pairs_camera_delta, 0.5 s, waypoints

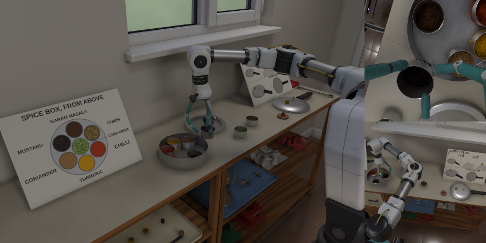R 86 33 1138, 9 88 46, -57 -33 75, 53, tips 0 -37 199, 21 12 197, -32 20 199. Base. Camera 656, 0 -89 -46

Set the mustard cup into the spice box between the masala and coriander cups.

position x=-38 y=+16 z=-20 rotation rx=+0.4 ry=-5.4 rz=-2.2 grip=-15 thumb thumb_x=+0 thumb_y=+9 thumb_z=-1 index index_x=+0 index_y=+0 index_z=+0 middle middle_x=+9 middle_y=-11 middle_z=-2 | base forward=+0 left=+0 turn_left=+0.0
